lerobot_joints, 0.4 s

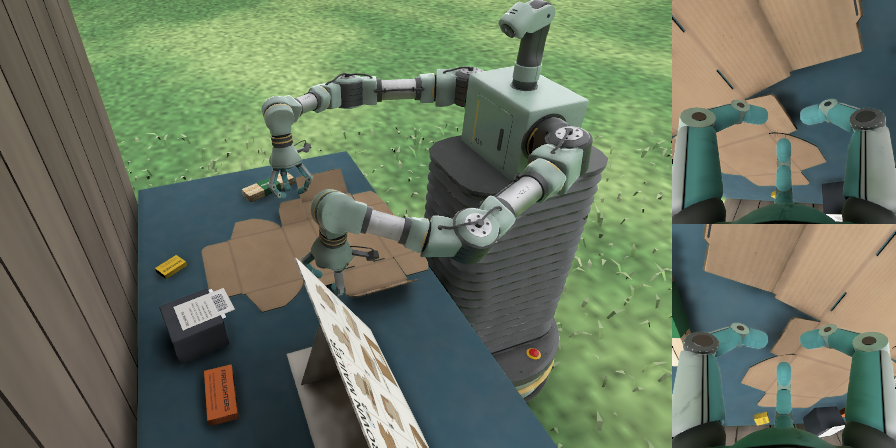R joints 88 26 -81 60 -120 108 88, 633 -176 60, -1 21 -98, -1 98 21, 40, tips 0 -28 133, 24 14 132, -24 14 133. L joints 80 27 -63 60 -140 121 80, 633 199 53, 0 -21 -98, 0 98 -21, 40, tips 0 28 133, 24 -14 132, -24 -14 132. Torso joints 251. Base. Camera 866 1004 853, -24 -76 -61, -95 32 -3
{"right_j1.pos": 88.0, "right_j2.pos": 26.4, "right_j3.pos": -81.2, "right_j4.pos": 60.0, "right_j5.pos": -120.1, "right_j6.pos": 108.4, "right_j7.pos": 88.4, "right_grip.pos": 28, "right_thumb_x.pos": 0.0, "right_thumb_y.pos": -28.1, "right_thumb_z.pos": 132.9, "right_index_x.pos": 24.2, "right_index_y.pos": 14.0, "right_index_z.pos": 132.2, "right_middle_x.pos": -24.2, "right_middle_y.pos": 13.9, "right_middle_z.pos": 132.5, "left_j1.pos": 79.8, "left_j2.pos": 26.7, "left_j3.pos": -63.5, "left_j4.pos": 60.5, "left_j5.pos": -140.0, "left_j6.pos": 120.9, "left_j7.pos": 80.0, "left_grip.pos": 28, "left_thumb_x.pos": 0.0, "left_thumb_y.pos": 28.3, "left_thumb_z.pos": 132.5, "left_index_x.pos": 24.4, "left_index_y.pos": -13.6, "left_index_z.pos": 132.4, "left_middle_x.pos": -24.5, "left_middle_y.pos": -14.4, "left_middle_z.pos": 132.1, "t1.pos": 251.3, "forward.pos": 0.0, "left.pos": 0.0, "turn_left.pos": 0.0}

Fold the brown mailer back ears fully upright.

{"right_j1.pos": 86.1, "right_j2.pos": 25.1, "right_j3.pos": -80.6, "right_j4.pos": 60.4, "right_j5.pos": -120.8, "right_j6.pos": 106.3, "right_j7.pos": 90.7, "right_grip.pos": 28, "right_thumb_x.pos": 0.0, "right_thumb_y.pos": -28.4, "right_thumb_z.pos": 132.9, "right_index_x.pos": 24.5, "right_index_y.pos": 14.1, "right_index_z.pos": 132.3, "right_middle_x.pos": -24.5, "right_middle_y.pos": 13.9, "right_middle_z.pos": 132.4, "left_j1.pos": 77.7, "left_j2.pos": 25.3, "left_j3.pos": -62.3, "left_j4.pos": 60.9, "left_j5.pos": -141.3, "left_j6.pos": 119.2, "left_j7.pos": 81.9, "left_grip.pos": 29, "left_thumb_x.pos": 0.0, "left_thumb_y.pos": 28.5, "left_thumb_z.pos": 133.0, "left_index_x.pos": 24.5, "left_index_y.pos": -13.6, "left_index_z.pos": 132.3, "left_middle_x.pos": -24.5, "left_middle_y.pos": -14.5, "left_middle_z.pos": 132.0, "t1.pos": 252.2, "forward.pos": 0.0, "left.pos": 0.0, "turn_left.pos": 0.0}
